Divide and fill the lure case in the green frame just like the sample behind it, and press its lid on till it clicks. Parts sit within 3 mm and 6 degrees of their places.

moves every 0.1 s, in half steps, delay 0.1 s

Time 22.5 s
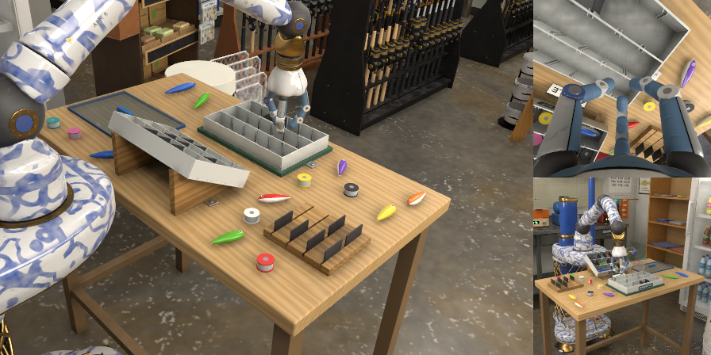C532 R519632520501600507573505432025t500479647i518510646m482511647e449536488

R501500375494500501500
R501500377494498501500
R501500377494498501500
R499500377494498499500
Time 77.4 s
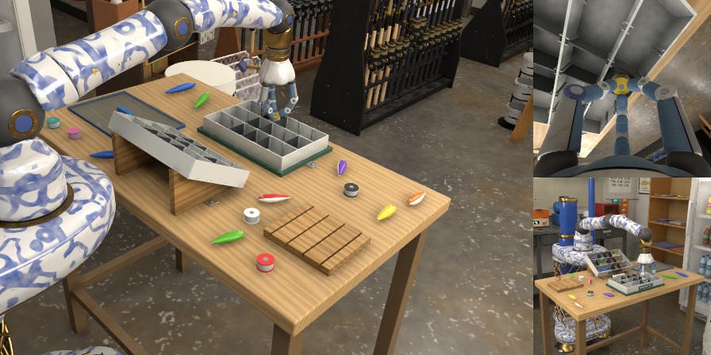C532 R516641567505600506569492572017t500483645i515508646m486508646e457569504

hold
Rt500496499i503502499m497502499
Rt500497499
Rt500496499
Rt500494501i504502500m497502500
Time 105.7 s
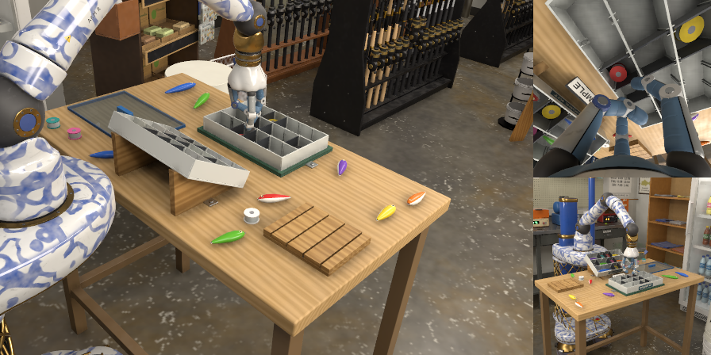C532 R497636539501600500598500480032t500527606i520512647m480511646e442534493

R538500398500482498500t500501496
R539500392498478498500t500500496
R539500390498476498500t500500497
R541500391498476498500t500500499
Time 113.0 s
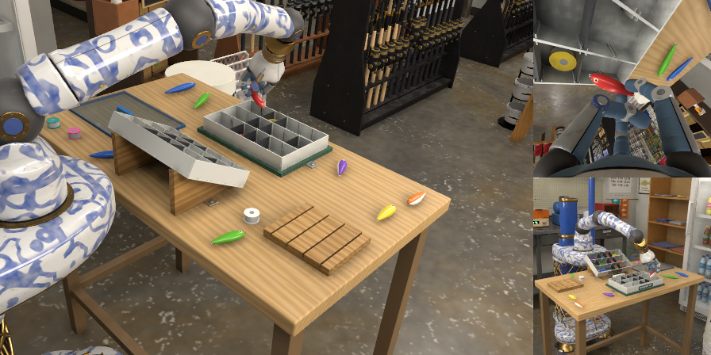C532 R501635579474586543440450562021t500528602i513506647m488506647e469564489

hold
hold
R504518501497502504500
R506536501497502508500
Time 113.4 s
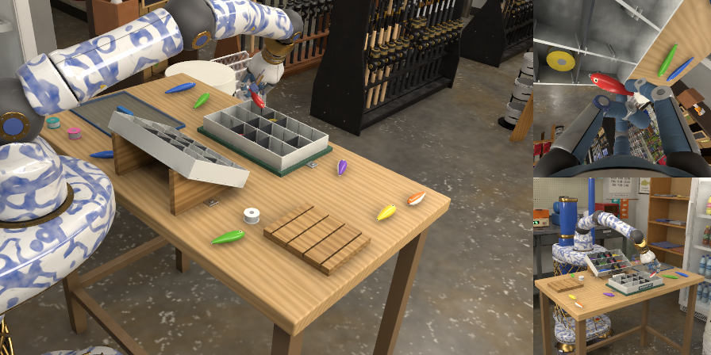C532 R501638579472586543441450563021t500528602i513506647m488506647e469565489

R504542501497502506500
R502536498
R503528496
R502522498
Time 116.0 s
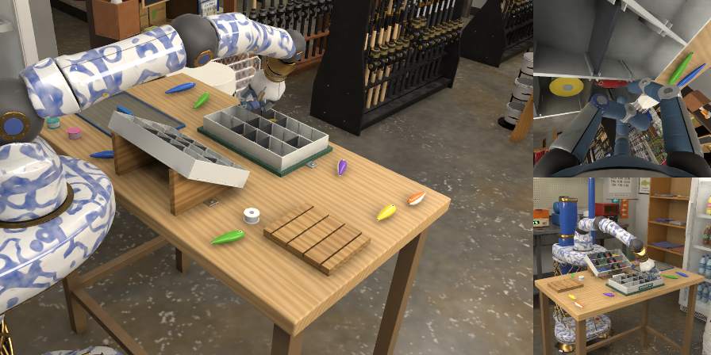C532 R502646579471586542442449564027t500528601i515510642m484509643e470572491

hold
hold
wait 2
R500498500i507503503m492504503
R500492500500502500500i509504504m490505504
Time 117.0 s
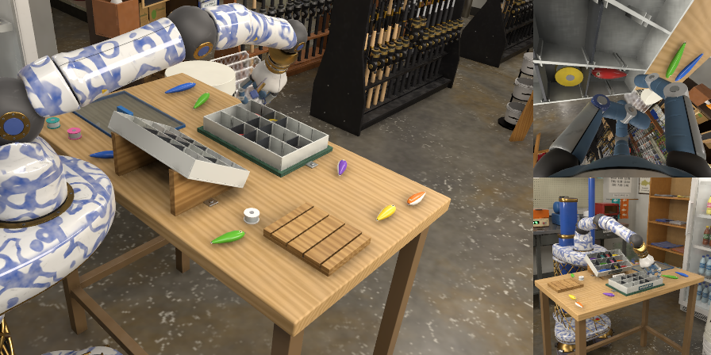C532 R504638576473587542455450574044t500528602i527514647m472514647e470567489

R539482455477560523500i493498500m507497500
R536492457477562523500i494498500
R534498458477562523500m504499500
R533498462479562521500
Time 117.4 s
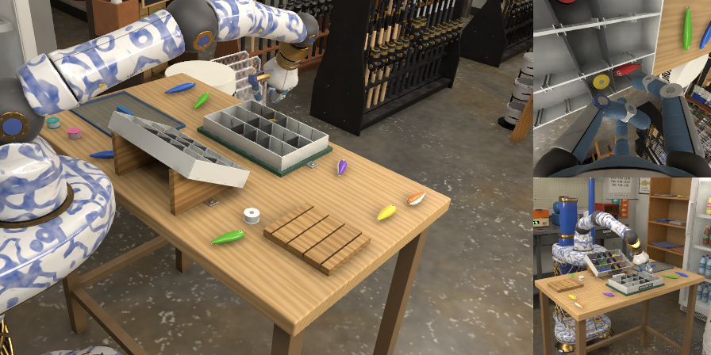C532 R512636567476589538502461592035t500528602i521512647m479512647e470563486

R531500464479564519500
R529500466479564519500
R529500466481564520500
R527500467483564520500
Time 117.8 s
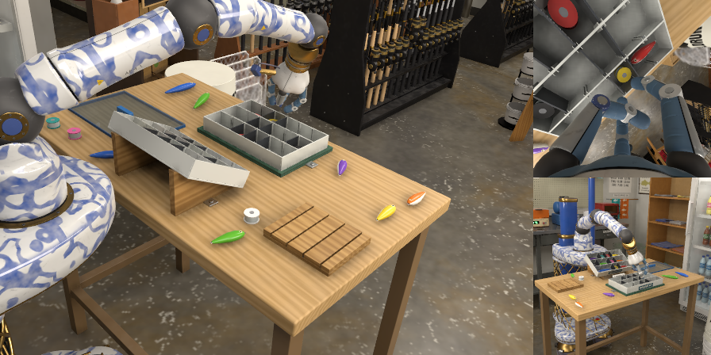C532 R518636559481591535549478584034t500528602i520512647m480512647e470561485

R527500467483564520500
R526498469481564518500
R526500469481566518500
R524500469483566518500
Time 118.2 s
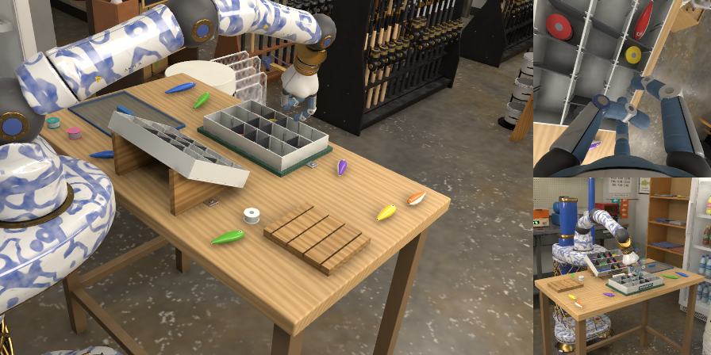C532 R524636552485594532585496553034t500528602i520512647m480512647e470560484

R526500469486566516500
R526498469486566514500
R526498469488568514500
R526500469488568514500
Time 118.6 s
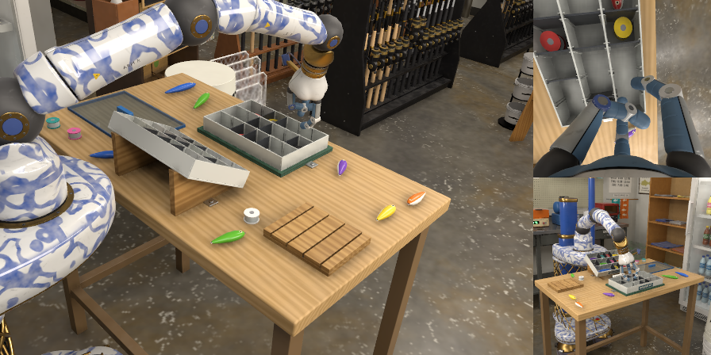C532 R530636546489595529599510506034t500528602i520512647m480512647e470559483

R526500469488566514500
R526500469488566513500
R526500469490568513500
R527500467490568513500
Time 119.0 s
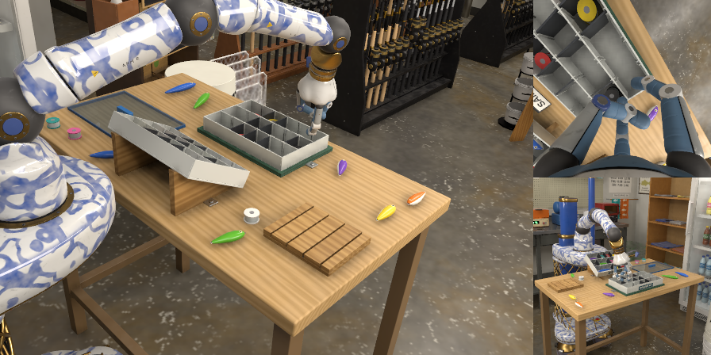C532 R537636538494596526585519451034t500528602i520512647m480512647e471559483

R529500466490568513500
R529498466492568511500
R529500464493568509500
R531500464493568509500
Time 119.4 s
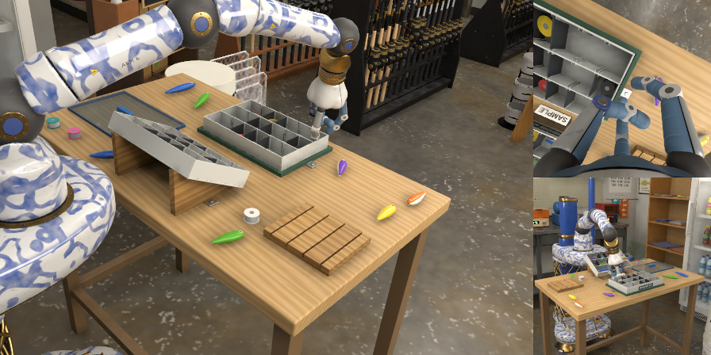C532 R542636531497597523554520419034t500528602i520512647m480512647e472560482

R533502462493570509500
R536504459495570509500
R537512455497570508500
R538522457497566508500
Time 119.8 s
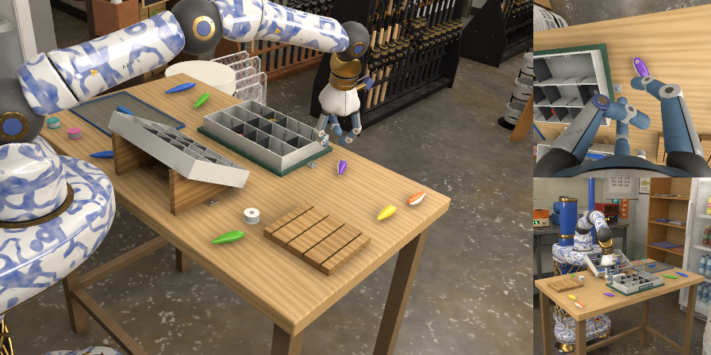C532 R550637522502598519505519402034t500528602i520512647m480512647e474563480

R526534469497552506500
R516538484498536502500
R505524493500518500500
hold
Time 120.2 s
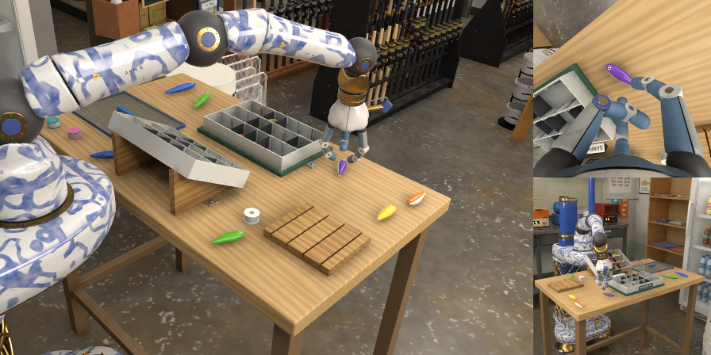C532 R554644518504598517477518404034t500528602i520512647m480512647e476568480

R500500500500500500500
hold
hold
hold
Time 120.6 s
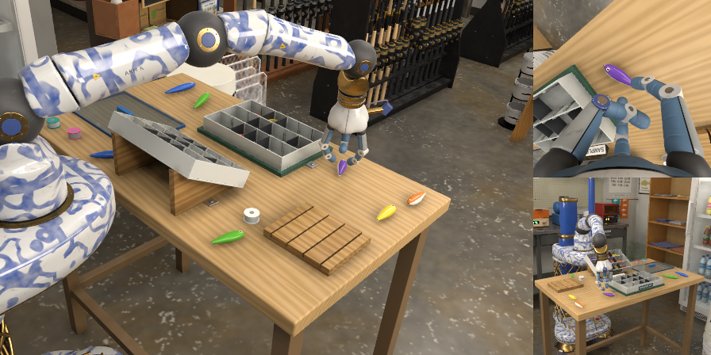C532 R554644518504598517477518404034t500528602i520512647m480512647e476568480

hold
hold
hold
hold
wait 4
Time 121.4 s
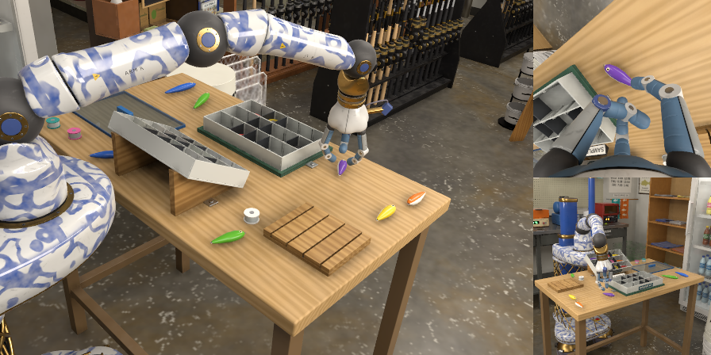C532 R554644518504598517477518404034t500528602i520512647m480512647e476568480

R502518498500502500500
R503534494500506500500
R501538496
R500530498
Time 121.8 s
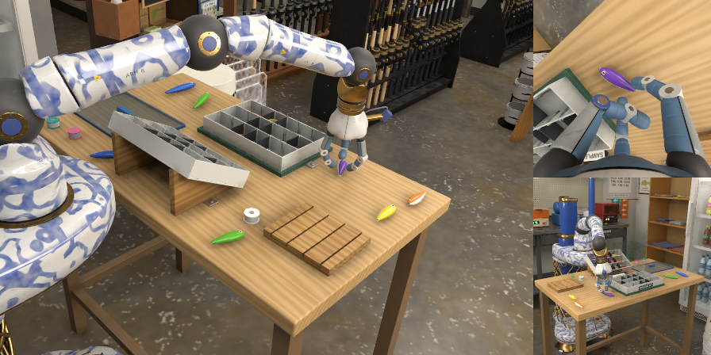C532 R554649517504598517475518405034t500528602i520512647m480512647e476570480

R500522500
R500516500
R500510500
hold
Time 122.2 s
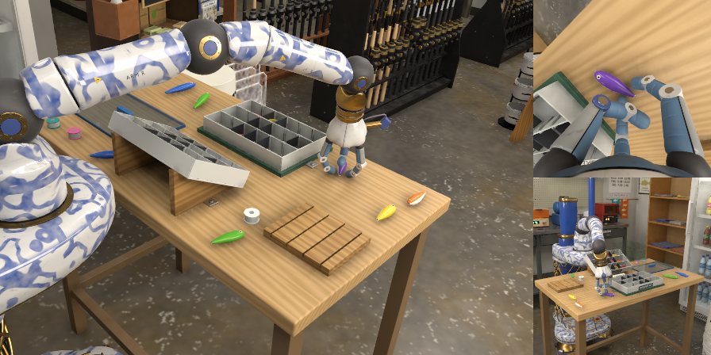C532 R554652517505598517475517405033t500528602i520511646m480511646e477571480

hold
R500502502i499502501
R499498504500502500500
hold
hold
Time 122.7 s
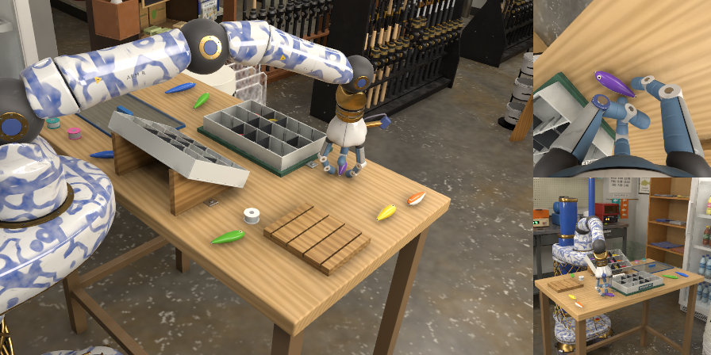C532 R554652517505598517474517405034t500528602i519512647m480512647e476571480

Ri499500500
Ri499499500
R498500500i502500499m503498500
Ri498498501
hold
Ri497498501m503498501
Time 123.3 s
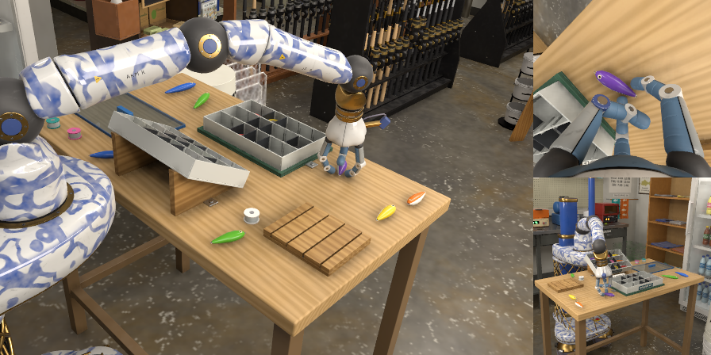C532 R554652517505598517474517405031t500528602i519511647m482510647e476570480

R500500500
Rm504498500
Rm505497499
Ri499499500m506497498
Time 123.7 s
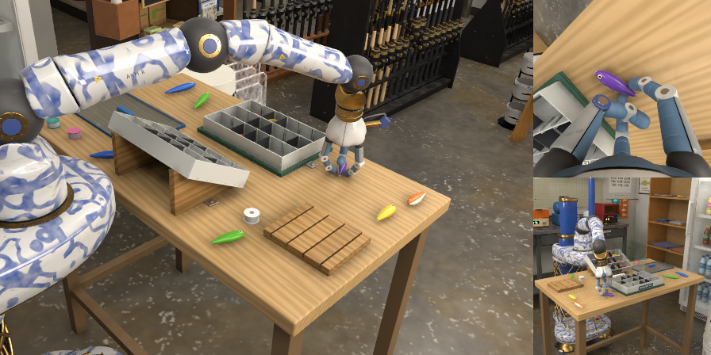C532 R554651517505598517474517405027t500528602i517510648m486508648e476570480

Rm505497498
Ri499499500m505497497
Ri499499500m505497497
Rm506497497
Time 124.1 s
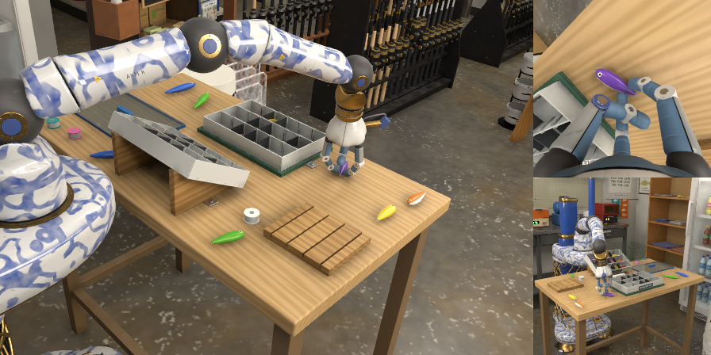C532 R554651517505598517474517405022t500528602i516509648m491505645e476570480

Rm505499498
Rm498502500
Ri500501500
Rt500500499i501502499
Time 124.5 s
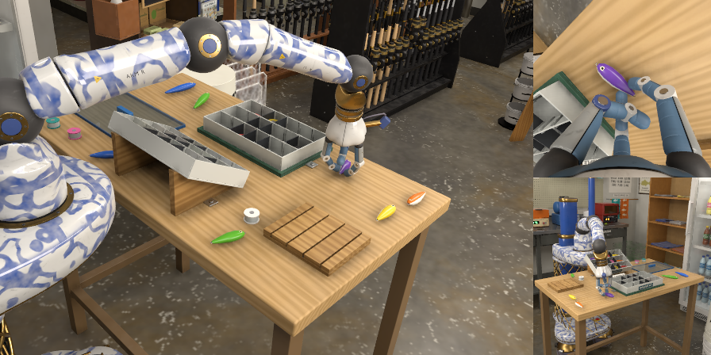C532 R554651517505598517474517405022t500528602i517509648m491504645e476570480

Rt500499500i502502500m498502500
Ri503502500m497502500
Rt500499500
Rt500499499i503501501m497501500
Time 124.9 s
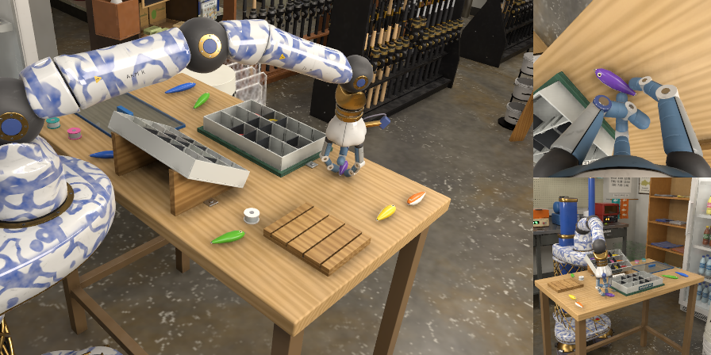C532 R554652517505598517474517405026t500527602i519511647m488507645e476571480

Rt500500498m497501499
Rt500500498i501499501m497501500
Ri499498501m497502500
Ri498497500m497502499
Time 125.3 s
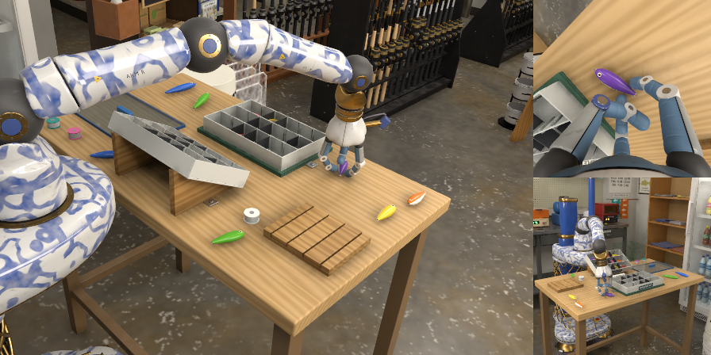C532 R554651517505598517474517405028t500527599i519510648m485508644e476570480

Rt500501501i498498500m497502499
Rt500501502i498499500m497502500
R500498500t500501503i499501500m496502501
R500482500i500503500
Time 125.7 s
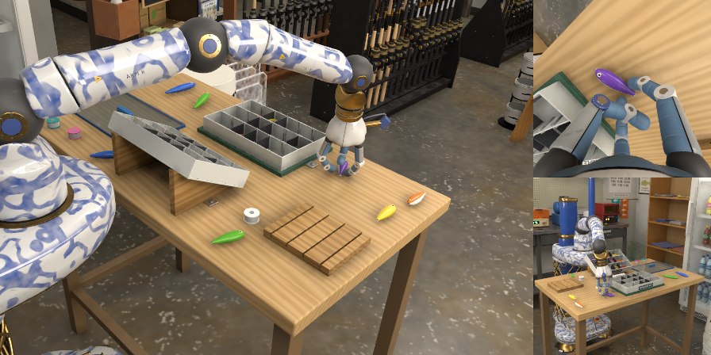C532 R554651517505598517474517405029t500528601i517508648m481510644e476570480

R500466500i502503500
R500458500m500501501
R500462500t500500499i503501499m501500501
R500476500m502500501
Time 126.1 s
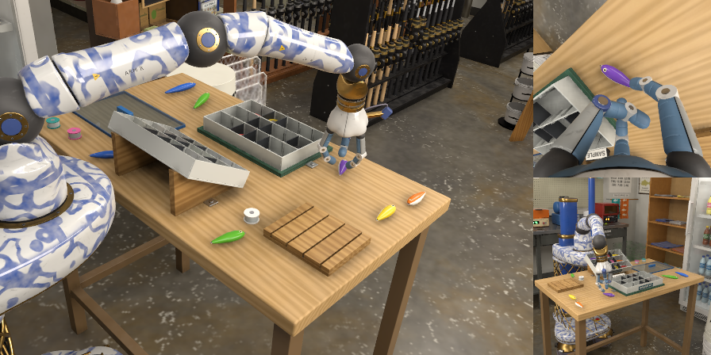C532 R554643517505598517474518405033t500529602i519511647m480511645e475567480

Rm501500501
Rt500500501
Rt500500501m500500501
R500504500
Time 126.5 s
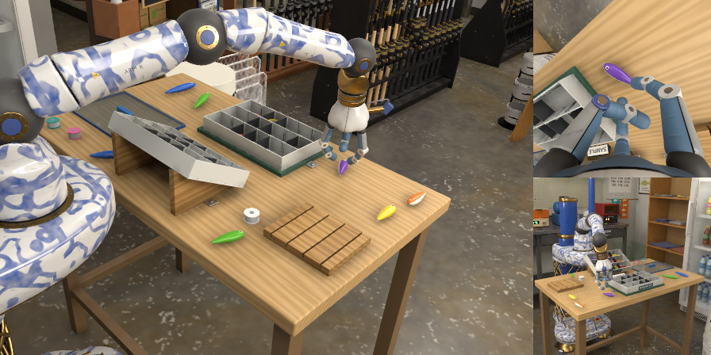C532 R554643517505598517474517405033t500528603i520511647m480511646e475567480

R502520500m500500501
R504536501500502500500t500500499
R504540501
R502532500
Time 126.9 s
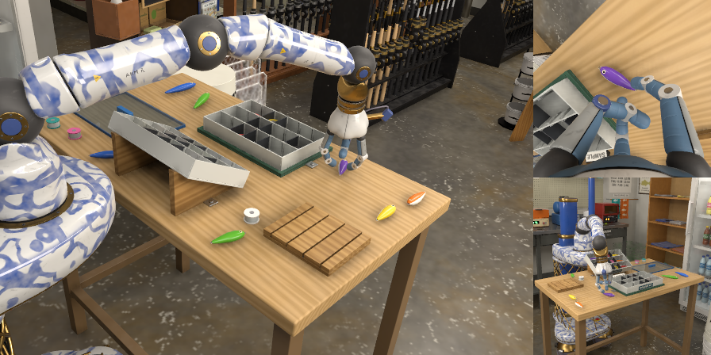C532 R554649517505598517473517405033t500529602i520511647m480511647e476571480

R500524498t500500501
R500516498t500500501
R500508500
Rm500501500
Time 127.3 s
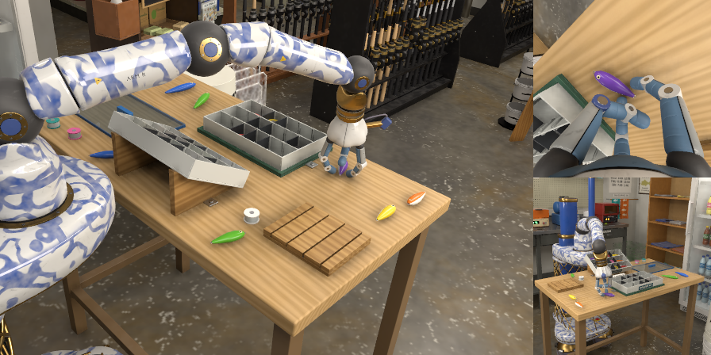C532 R555652517505598517473517405033t500528603i520511647m480510647e477572480

Rt500500499i501502500m500502500
Ri501503500m500503500
Ri501504501m500504501
R500502502
R498498502500502500500i500503501
R498498500t500500501i500499501m499499501
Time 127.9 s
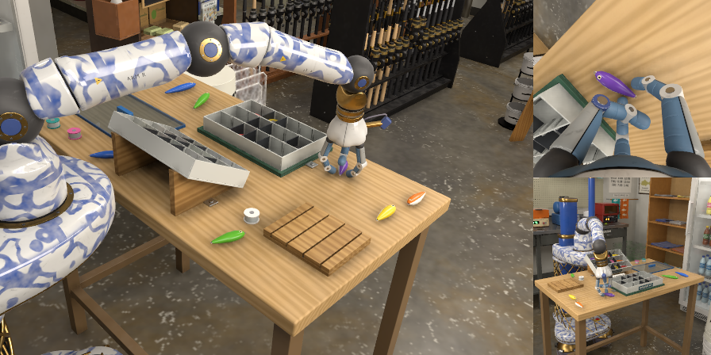C532 R554652518505598516473517405034t500529602i520513647m481513646e476572480

hold
Ri499496500m498496500
Rt500500499
Rt500500499i498498501m502497501
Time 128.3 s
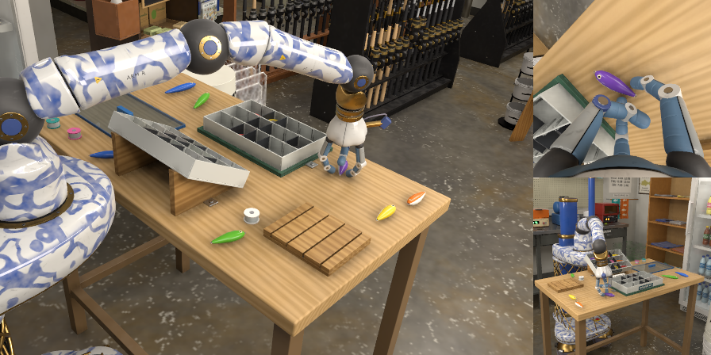C532 R554652517505598516472517406033t500529602i520510647m479510647e476571480

Rt500499500i497499500m503500500
Rt500500501i496500501m504501501
Ri495499500m505501500
Ri495498499
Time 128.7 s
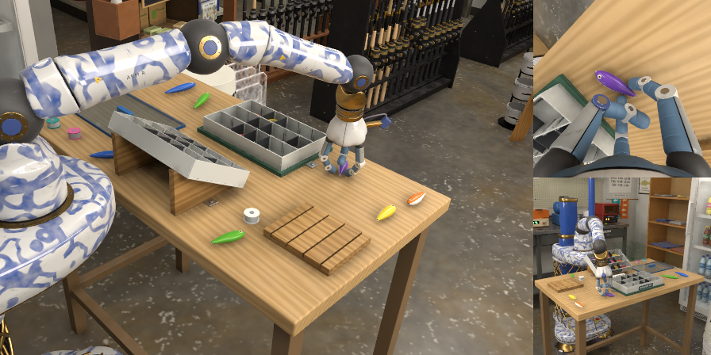C532 R554651517505598517472517406027t500529603i515509648m484510648e476571480

Rt500500499i494497498m505500499
Ri495497498m505499499
Ri495497498m504497499
Rt500500501i495497498m504496499
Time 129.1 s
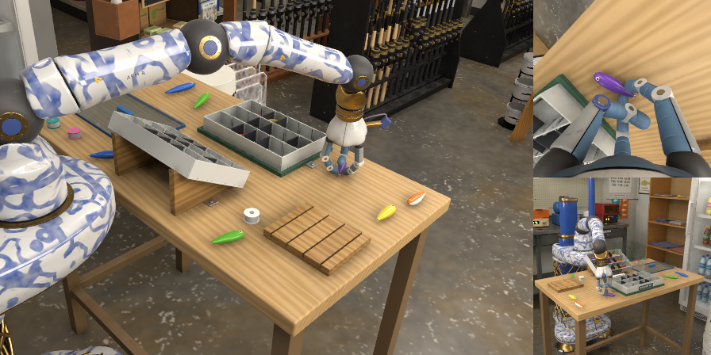C532 R554652517505598517472517406022t500529602i511506646m486509647e476571480

Ri495499498
Rm504499498
Rt500500499
hold
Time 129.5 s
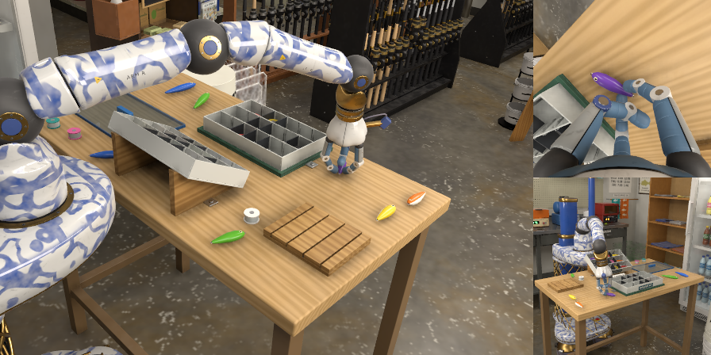C532 R554652517505598517472517406021t500529602i510504646m486508647e476571480

R500498500
R500494500
R500490500
R500480500
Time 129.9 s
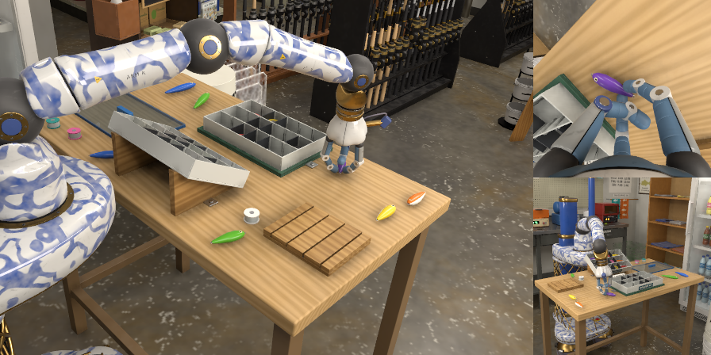C532 R554650517505598517472517406021t500529602i510504646m486508647e476571480

R500468500500496500500
R496458501500472498500
R492456503499444494500
R486460502499430490500
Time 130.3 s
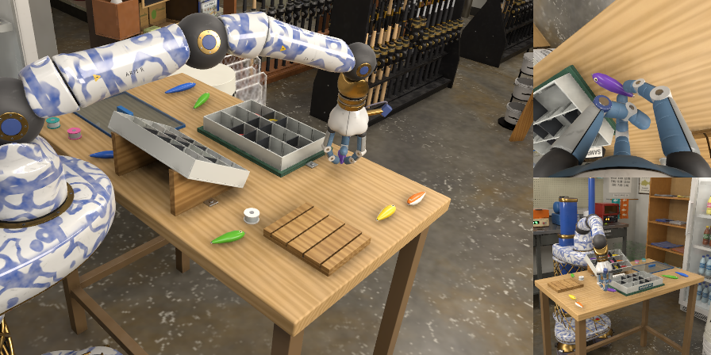C532 R554643518504598517492517402021t500529602i510504646m486508647e476567479

R481468503499428490500
R479474503501430490500
R479480505501430490500
R477482505502428488500
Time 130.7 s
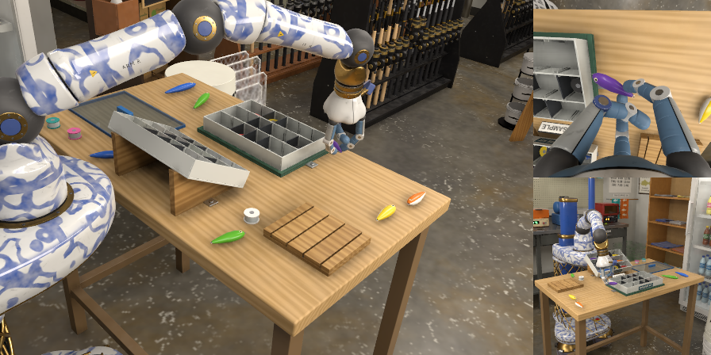C532 R549637519502598519550516415021t500528602i510504646m486508647e474560478

R475486507501428490500
R475488505501428490500
R477488505502430488500
R477490505504430488500
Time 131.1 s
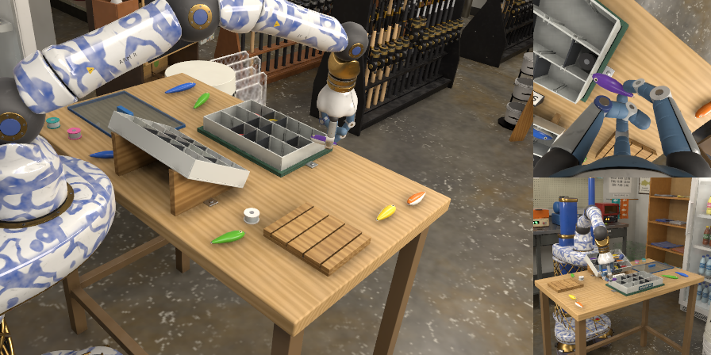C532 R544634520499598521584512446021t500529602i510504646m486508647e472554476

R477492505504430488500
R477494505504428486500
R477492505504428486500
R477494505504430488500
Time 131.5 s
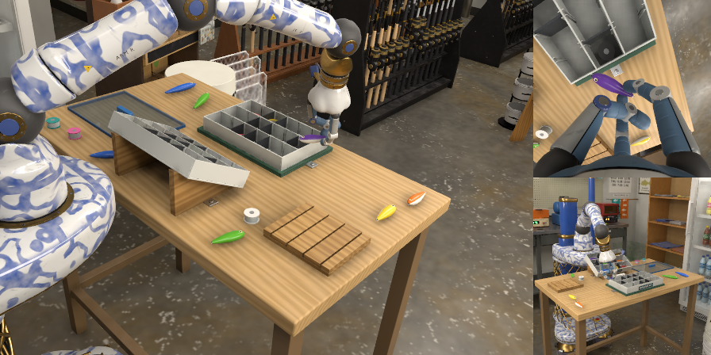C532 R539633521497597523600503503021t500529602i510504646m486508647e470549473

R477496505504430486500
R477496507506430487500
R477494505506430487500
R477496505506430487500
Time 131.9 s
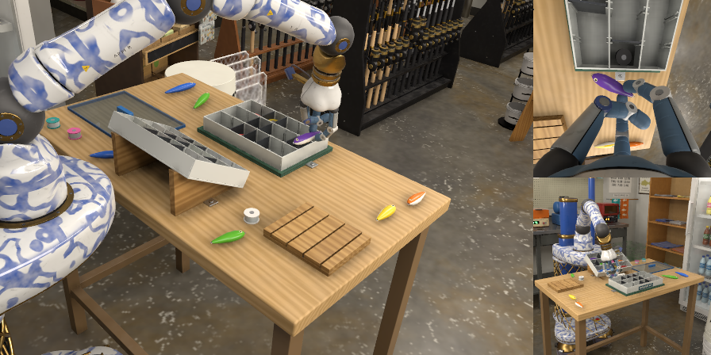C532 R534632523495597524588493546021t500528602i510504646m486508647e470546470

R477498505508430485500
R477498505508430485500
R475498505506430485500
R475498507508430485500
